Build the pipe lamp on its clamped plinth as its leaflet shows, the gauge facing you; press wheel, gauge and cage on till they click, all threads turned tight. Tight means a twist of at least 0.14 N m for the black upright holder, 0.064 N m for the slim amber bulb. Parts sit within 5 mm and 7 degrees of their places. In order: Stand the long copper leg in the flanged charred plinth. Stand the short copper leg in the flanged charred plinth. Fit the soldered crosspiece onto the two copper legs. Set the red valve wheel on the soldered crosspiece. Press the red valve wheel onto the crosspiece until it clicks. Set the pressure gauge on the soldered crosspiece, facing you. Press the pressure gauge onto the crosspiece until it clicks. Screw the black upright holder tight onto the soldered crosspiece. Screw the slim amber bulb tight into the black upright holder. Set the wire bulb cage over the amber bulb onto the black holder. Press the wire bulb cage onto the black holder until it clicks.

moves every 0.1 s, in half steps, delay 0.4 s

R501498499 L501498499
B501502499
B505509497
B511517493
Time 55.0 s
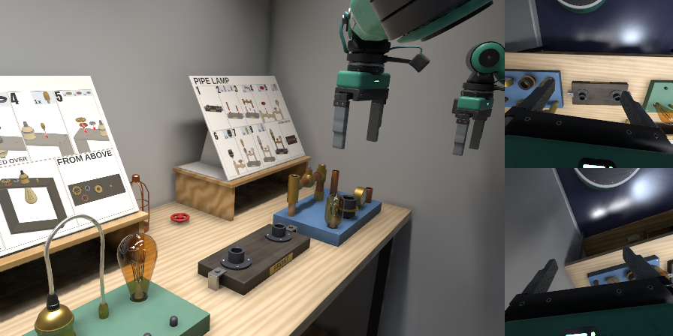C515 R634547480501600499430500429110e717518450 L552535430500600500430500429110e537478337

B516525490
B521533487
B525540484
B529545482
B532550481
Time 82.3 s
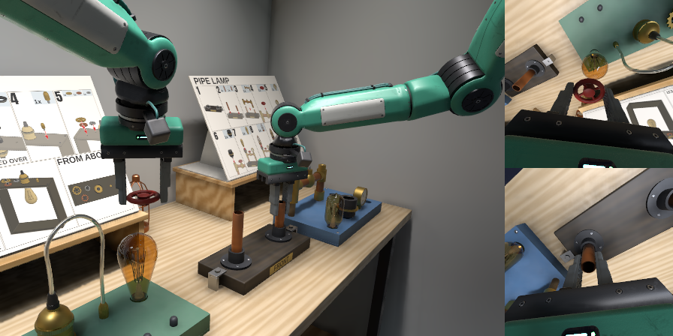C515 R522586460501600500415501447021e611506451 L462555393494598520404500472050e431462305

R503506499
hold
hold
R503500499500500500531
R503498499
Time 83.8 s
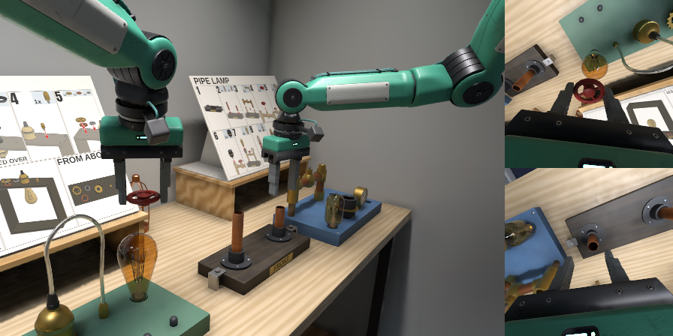C515 R524567464500600501438501422052e616499462 L462555393494598520404500472050e431462305

R555500601499418497500
R554510600500418500500
R553526597502418501500
R549540592502418501500
R539560573501422498500
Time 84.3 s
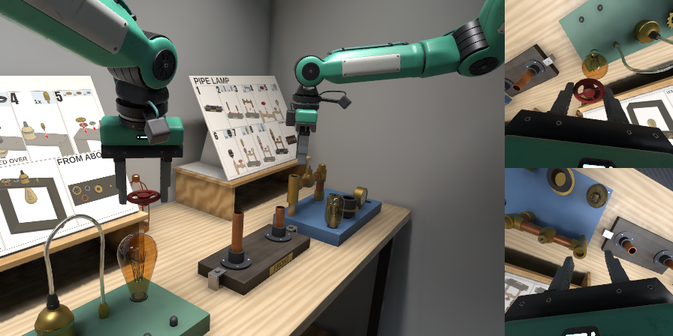C515 R538560490501600500511500401052e627484477 L462555393494598519404500472050e431462305

R529572551501430498500
R515570527502454501500
R507560508502478501500
R504542498
R502524497
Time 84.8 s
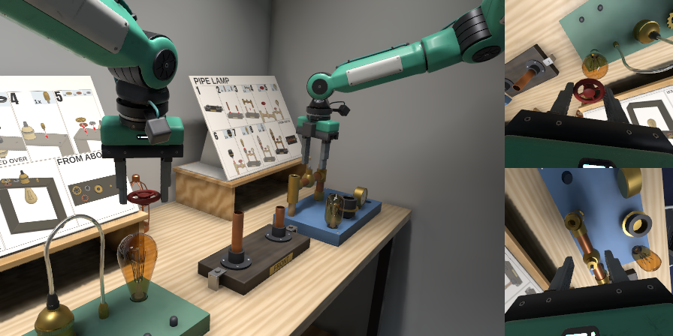C515 R548571511501600500571499429052e629479481 L462555393494598519404500472050e431462305

R503510499
hold
R501498498
hold
hold
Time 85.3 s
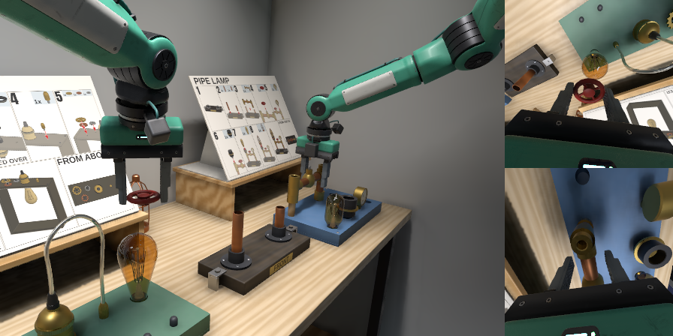C515 R550584514500600500581500441052e623483478 L462555393494598520404500472050e431462305

hold
R501498498
hold
R501498498
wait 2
R501498498500500500460
R501498498500500500460
R503498499500500500461
R503496499
R503484499
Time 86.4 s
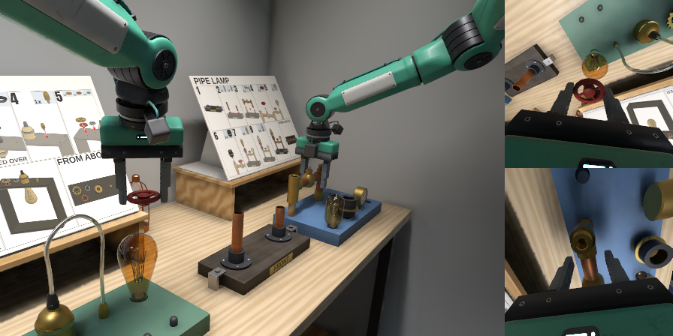C515 R549584513500600500581500441052e623483478 L462555393494598519404500472050e431462305

R503468499e509482512
R501438498
R502410497
R497390489
R491382476
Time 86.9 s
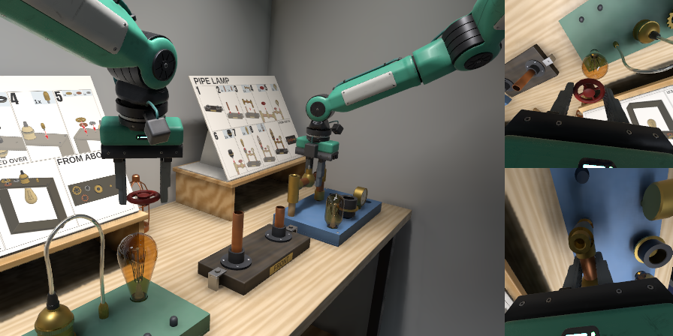C515 R549582513501600500581500441021e624482479 L462555393494598519404500472050e431462305

R477396452
R463420428
R451454405e475500504
R442484391e460516493
R439510385e447530484
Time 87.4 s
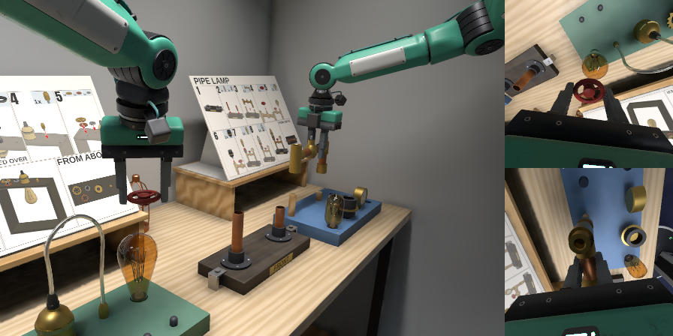C515 R548560511500600501581500441021e632474484 L462555393494598519404500472050e431462305

R441522386
R444528388499498502500
R445528390
R448530397
R453530409
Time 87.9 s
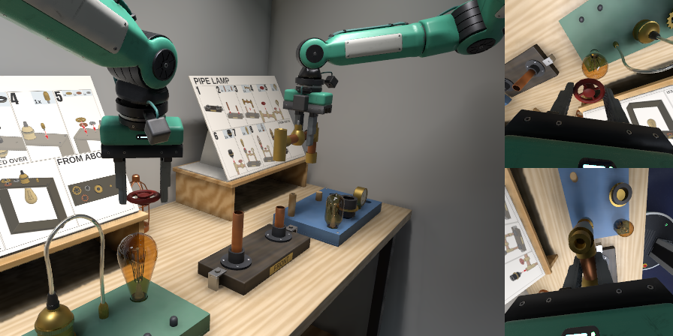C515 R533551483501600501581500441021e622478482 L462555393494598519404500472050e431462305

R462528425
R473524446
R488520468
R498516487
hold
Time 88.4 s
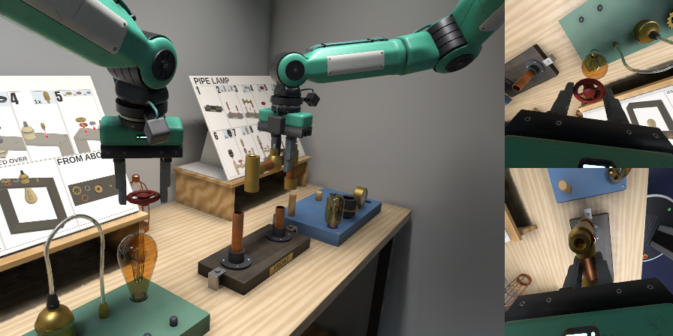C515 R520560458501600501581500442021e609486474 L461555393494598519404500472050e431462305

R503498499
hold
R501496498
R501496498499500502500
R503498499498502503500
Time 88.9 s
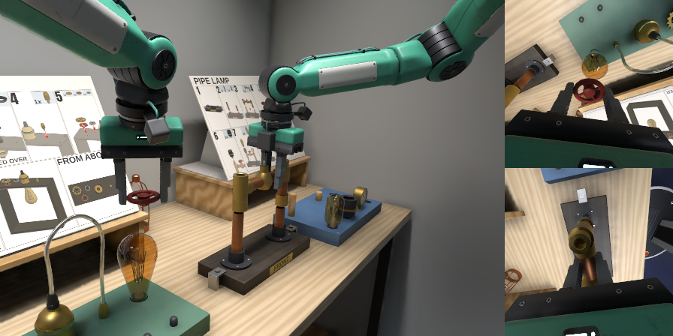C515 R516566450501600501581500442021e604490469 L462555393494598519404500472050e431462305

R503502499500502504500
R503504499
R503502499
R503504499
R503506499
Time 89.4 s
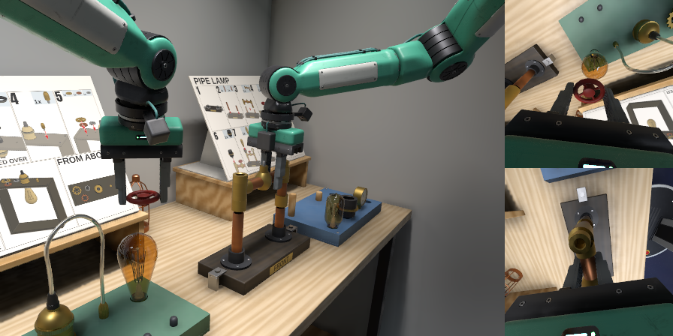C515 R515566450499600501581501441021e605490469 L461555393494598519404500472050e431462305

R503506499
R501506498
R501508498
R503508499
R504506498
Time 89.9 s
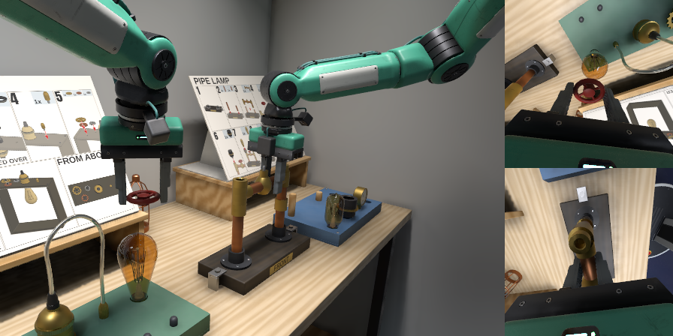C515 R515569450499600501581501441021e604491468 L461555393494598519404500472050e431462305

R504506498
R503506499
R503506499
R503504499
hold
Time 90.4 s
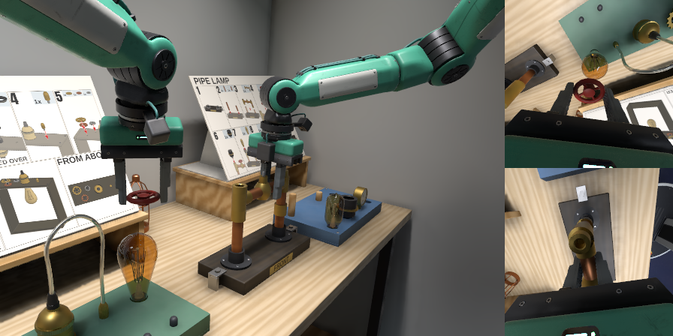C515 R515572450499600501581501441021e604492467 L461555393494598519404500472050e431462305

hold
R503496499
hold
hold
hold
hold
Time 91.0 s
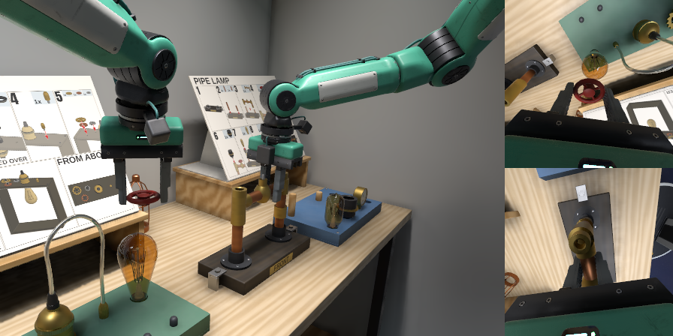C515 R515573450499600501581502441021e604492467 L462555393494598520404500472050e431462305

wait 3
R503498499499500502540 L503498499502502501500
R503500499500502500540 L504498500
R503492499500500500539 L512496507500500500500
R503474499 L521494519
R507448504500504500500 L537492537
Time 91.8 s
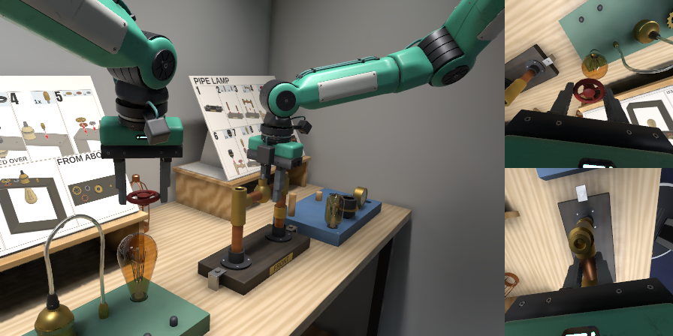C515 R515573450499600501581502441023e604492467 L461555393494598520404500472050e431462305

R514428508500512500500 L554490554
R533426523500526500500 L572488571499500502500
R555434545500538500500 L582488582
R578456565498546499500 L587486586e532566601
R593478576498550499500 L588486587499500502500e538558607
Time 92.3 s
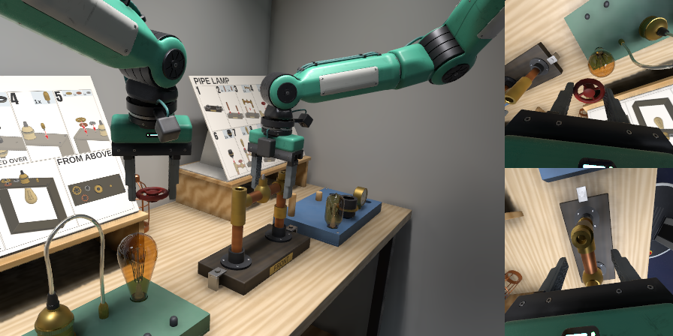C515 R516567450499600501580502440073e605491469 L466554398495598520404500472050e432466308

R598498579500552500500 L587486589e546554609
R595508580500552500500 L585488585e551548608
R595516580498550499500 L580492578e552538599
R595518580498550499500 L571494570500500500500
R592520580500552500500 L558500556
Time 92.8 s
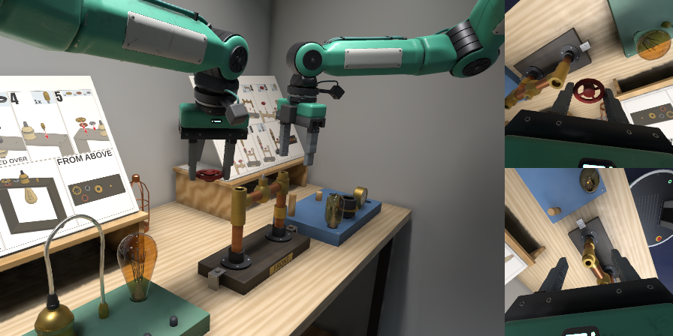C515 R534553466499600501549502413073e629486475 L489551422494598519404499472050e442487339

R592522578500552500500 L542504543
R591530575500550500500 L524510523
R586542572500550500500e544490491 L508514507
R576562564500550500500e525500489
R564576557500550500500
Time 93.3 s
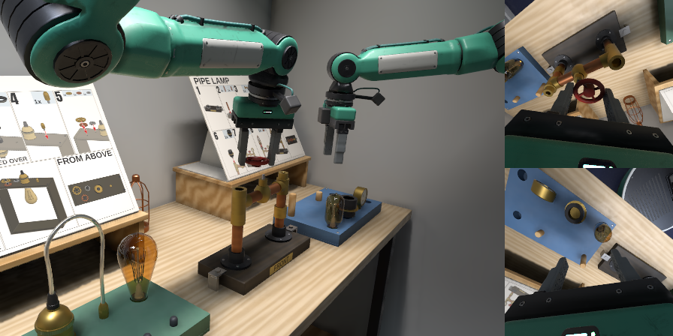C515 R557557486500600501507501400073e647483474 L507550441493598518404499472050e453494357

R546588540500548500500 L499500497
R528588523500540500500
R513578510502526501500 L499498497
R503562499502512501500
R498540496
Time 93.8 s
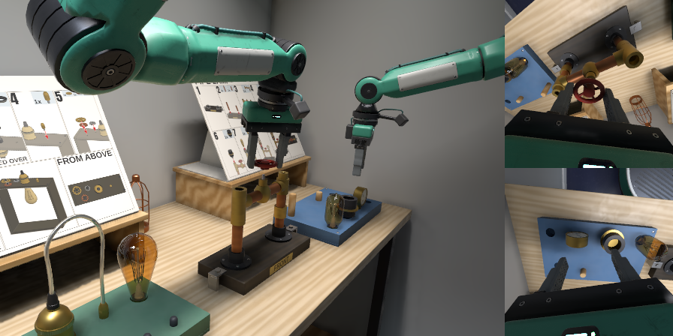C515 R579572506500600500460500408073e658482471 L510553444493598519404499472050e456495361

R498522496
R499510497
hold
R499498497
hold
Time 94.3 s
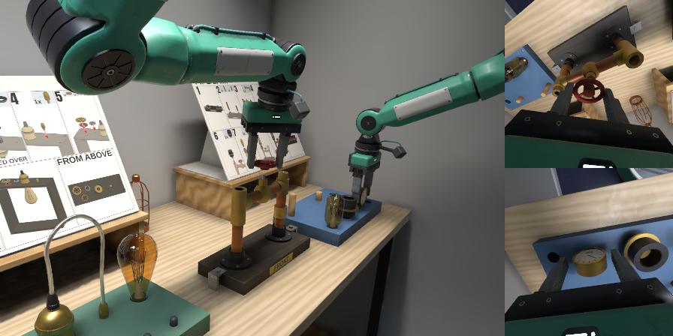C515 R583591509500600500441500419073e652490466 L510553444493598519404499472050e456495361

hold
hold
L498498496
R498496496
hold
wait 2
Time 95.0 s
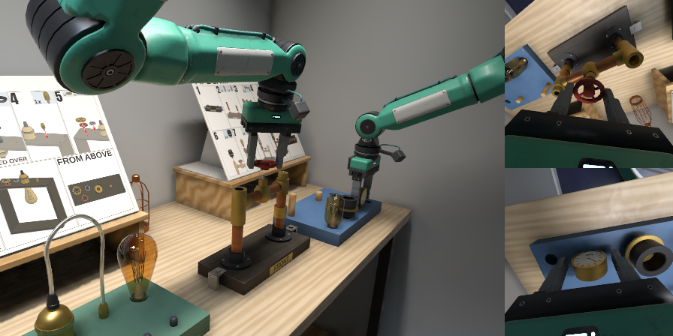C515 R583593509500600500441500419073e651491466 L510553444493598519404499472050e456495360

L500502496
L499506495502500501500
L499508495
R499498497 L499508497
L499510497
L499510497
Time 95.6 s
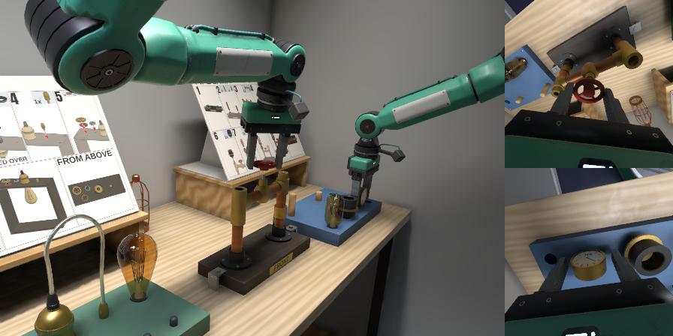C515 R583593509500600500441500419073e651491466 L510553444493598519404499472050e456495360

L499510497
L501510498
L500510496
L500506496
L499502497
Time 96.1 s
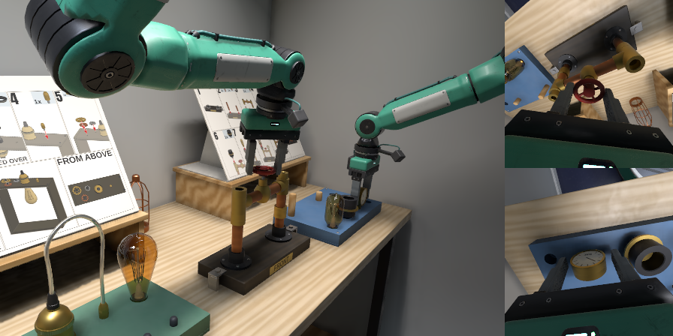C515 R583593509500600500441500419073e651491466 L510556444493598519404499472050e457496359

hold
hold
L499498497
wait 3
L499500497502500501512
hold
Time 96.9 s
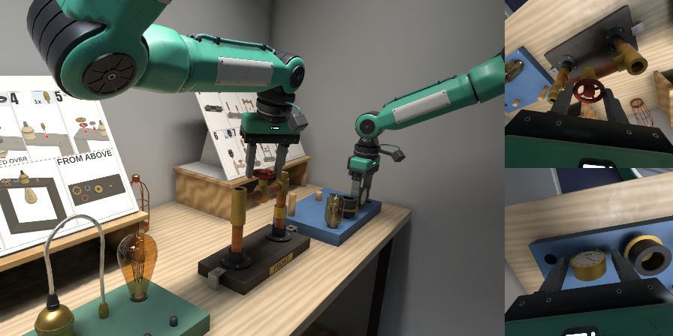C515 R583593509500600500441500419073e651491466 L510558444493598519404498472050e457497359

L500490500
L498480503
L499476506
L500478504
L499486502
hold
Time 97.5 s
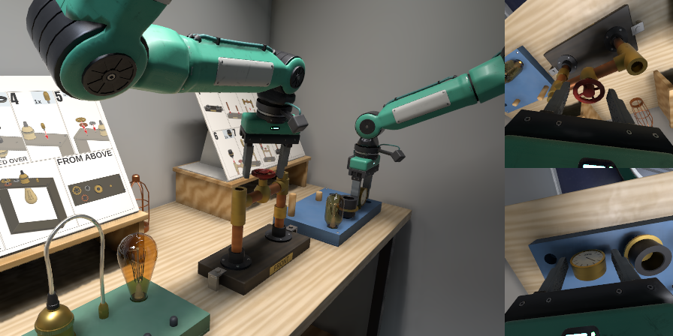C515 R583593509500600500441500419073e651491466 L510557444492598520404498472062e457497359

hold
hold
L499498497500500500471
hold
L499502497
L501506498
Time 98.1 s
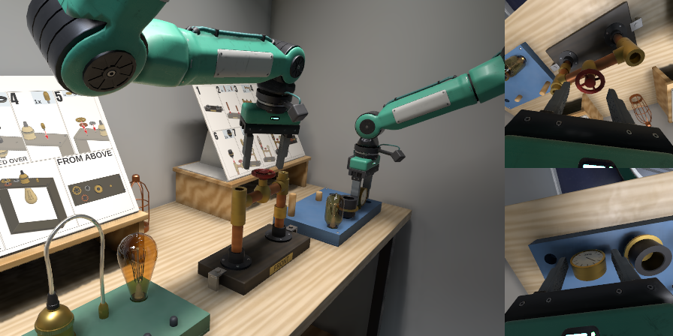C515 R583593509500600500441500419073e651491466 L510553445493598520404498472062e457496360

L501512498
L498516499
L498518499
L498524499
L498526499
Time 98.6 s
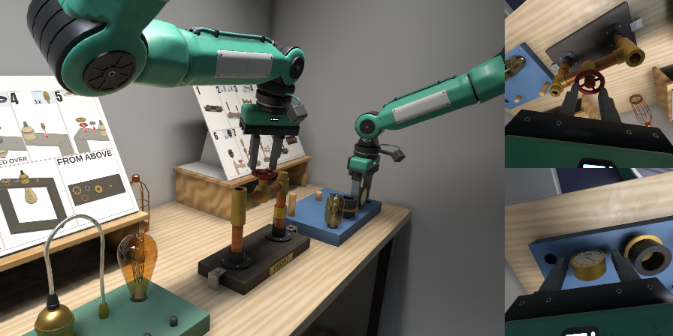C515 R583593509500600500441500419073e651491466 L509554445492598520404498472033e457496360

L497524498
L498518496
L498508496
L498496496
L498486496
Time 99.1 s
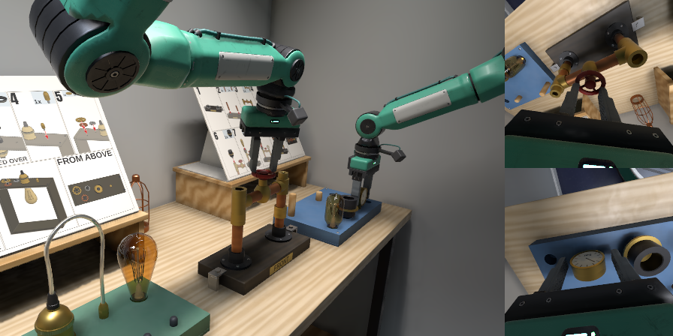C515 R583593509500600500441500419073e650491466 L510555446493598520404499473033e457496360

L500484496
hold
hold
hold
L498486499500500500517
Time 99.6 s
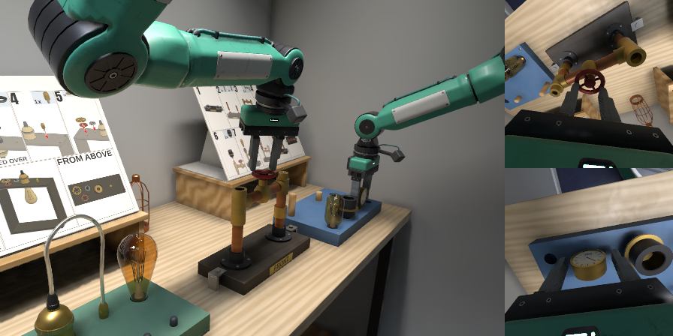C515 R583593509500600500441500419073e651491466 L509554446493598519404498472033e457496360

L494476503500502500500
L475478520497512498500
L455488539490528497500e475462536
L430500559481548496500
L412508570476564498500
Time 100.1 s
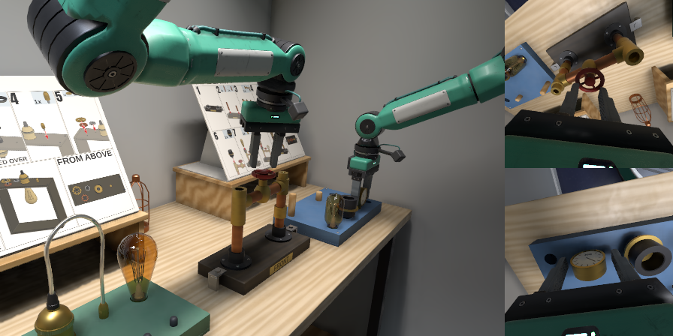C515 R583593509500600500441500419073e651491466 L509551446493598520404498473046e456495361

L401512568474570501500
L394512561474574506500
L384514549476574509500
L377514538479574513500
L372516526479574516500
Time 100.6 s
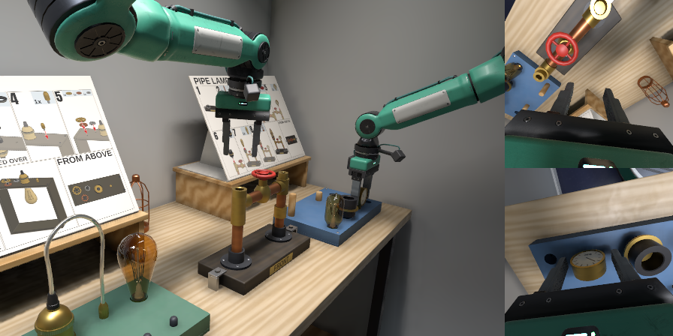C515 R583593509500600500441500419073e651491466 L492551460500600506401499513050e451482376

L367518519482574520500
L374520511486570520500
L387520505489562519500
L410522500493546517500
L436526498498530512500
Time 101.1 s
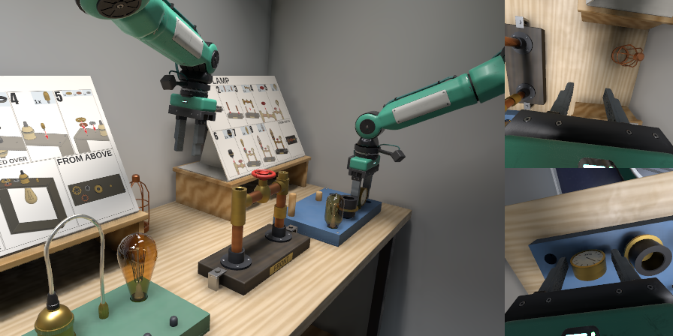C515 R583593509500600500441500419073e651491466 L459556472486598487433500574050e453471392

L469526498501516507500
L493522496501506503500
hold
L502502497
hold
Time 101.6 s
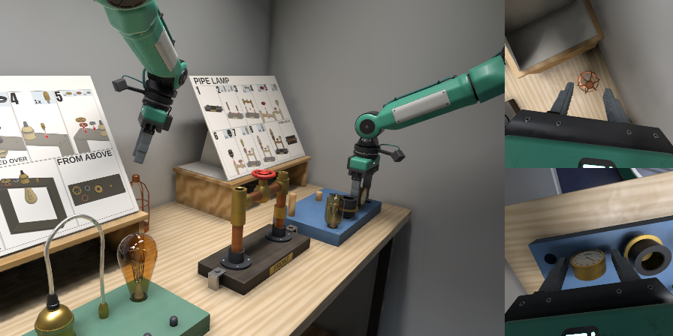C515 R583593509500600500441500419073e651491466 L434561474469594489469501595050e455469394

hold
L500506496
L500514496
L502522497
L502526497
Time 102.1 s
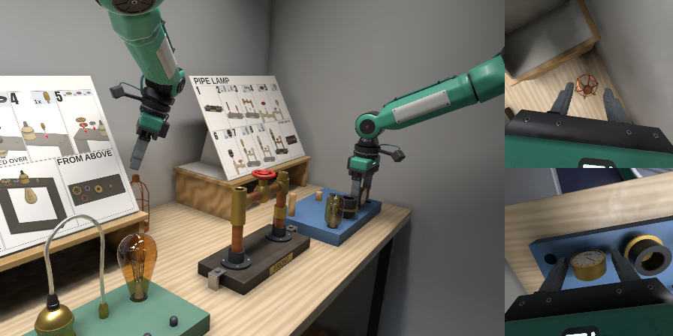C515 R583593509500600500441500419073e651491466 L434564474467594490472500596050e457471395

L502526497
L500522496
L502514497
L500508496
hold
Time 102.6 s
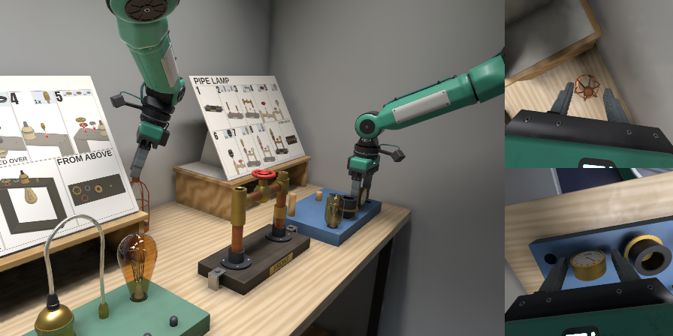C515 R583593509500600500441500419073e651491466 L434570474467594490472500596050e460473397

hold
L499498497
hold
hold
L500496496
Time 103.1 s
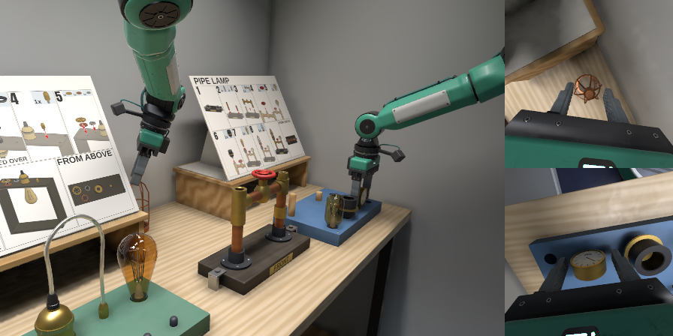C515 R583593509500600500441500419073e651491466 L434574474467594490472500596050e464475398

hold
hold
L500494496
hold
L500494496
hold
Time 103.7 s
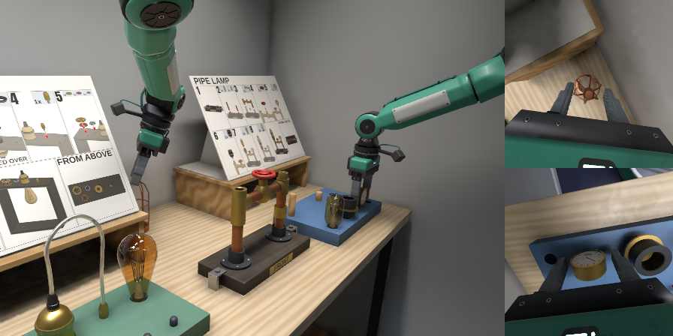C515 R583593509500600500441500419073e651491466 L434574474467594490472500596050e465475399

hold
hold
hold
hold
L503496495
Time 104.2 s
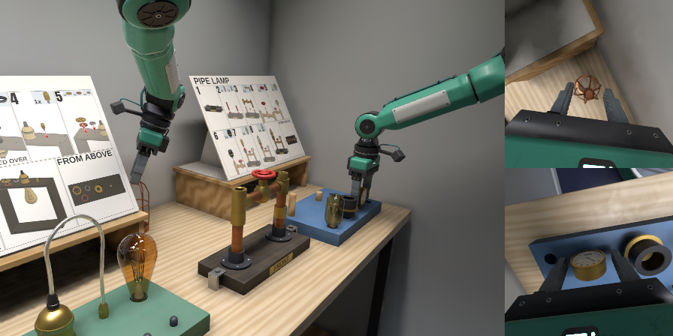C515 R583593509500600500441500419073e651491466 L433573474467594490472500596050e464475398

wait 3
R501498498501500498460 L500498496500500500460
R501498498501500498460 L500498496500502500460
R499498497500500500460 L500496496500500500460
R499498497500500500490
R499498497500500500490 L500498496500500500500
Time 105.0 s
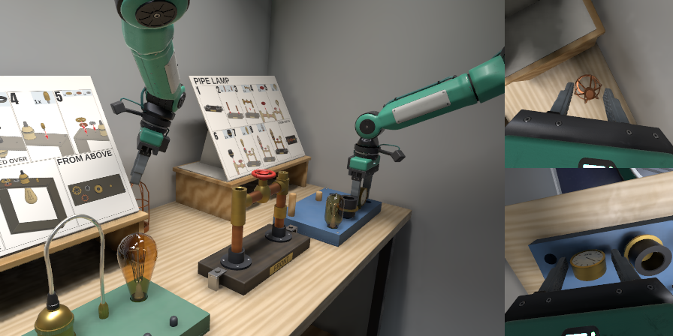C515 R583593509500600500441500419069e651491466 L434573473467594490472500596050e463475398

R499494497500500500490 L502496497
R499484497 L502484497e494488503
R499466497 L503468495
R496438495 L510444487500502500500
R490412490 L526426475500504500500
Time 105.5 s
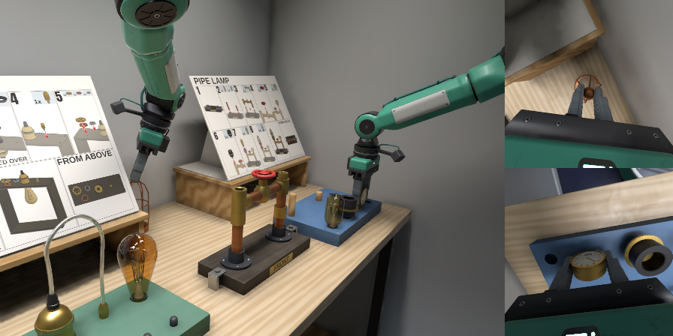C515 R583593509500600500441500419051e651491466 L434573473467594490472500596017e463475398

R475394474 L545418457500506500500
R457390459 L567422439501508498500
R437400445 L580430428500510500500e446474446
R425414434 L584440421498510499500e458478453
R414430425 L581450415498510499500e466486455
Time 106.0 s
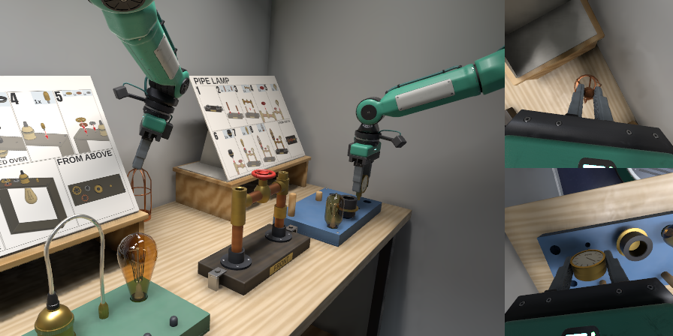C515 R582581508500600500441501419051e656487468 L437562471466594491474500597017e452469391

R407442421 L576454407498510499500
R406452419e424522508 L566456397498510499500
R404456418e416520505 L550458388498510499500
R402460417 L523458382498508499500
R404464418 L499458380498508499500
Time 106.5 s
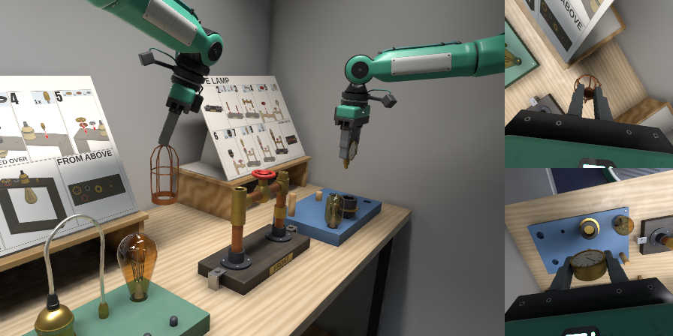C515 R564556493500600501441501419051e653485471 L457544452466594495483499599017e437463375

R408474420 L475460382498510499500
R415488426 L453462388497510501500
R435510445 L438462395497510501500
R459528463499500502500 L431464403500510500500
R483532481 L430468412500508500500
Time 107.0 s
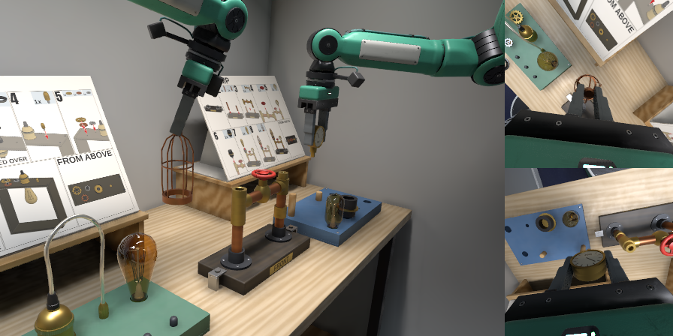C515 R538544471501600500441501419051e630491470 L467533423466594498492499600017e427458355

R499524495 L433470423499508502500
L445476439499506502500
R503502502 L457482455500506500500
L471488470
L483490481
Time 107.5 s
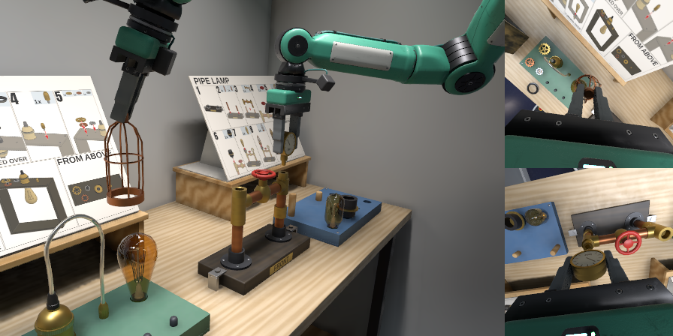C515 R522549458501600500441500419051e615497464 L448522393466594501502500600017e421440314

L493494492
hold
hold
hold
hold
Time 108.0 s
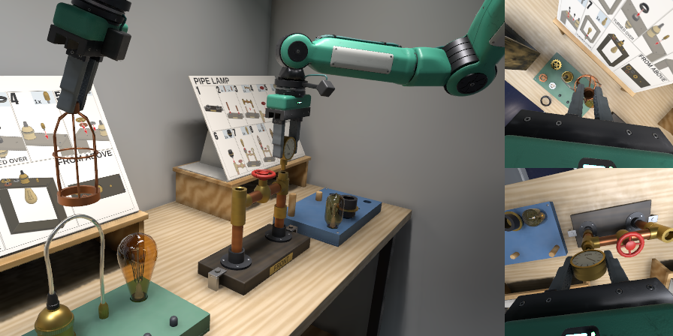C515 R522550458500600500441500419051e615497464 L439519384466594502506500600017e423434303

hold
R505498499 L504498500
R507498499
L504498500
hold
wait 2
